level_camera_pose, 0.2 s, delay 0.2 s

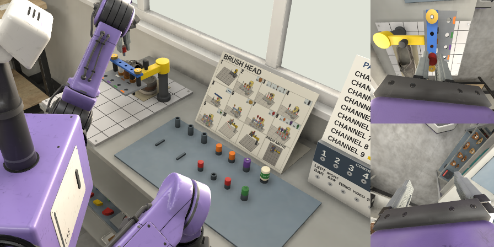R -5 668 402, 0 100 0, 3 0 100, 94. L -223 684 1340, 1 100 -1, -84 0 -54, 19. Base. Camera 1001, 0 61 79, 100 0 0
R499667351500600500503500600094 L444671585501600499416500446019 B500500500

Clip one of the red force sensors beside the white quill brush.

L439680591501600500427501432001
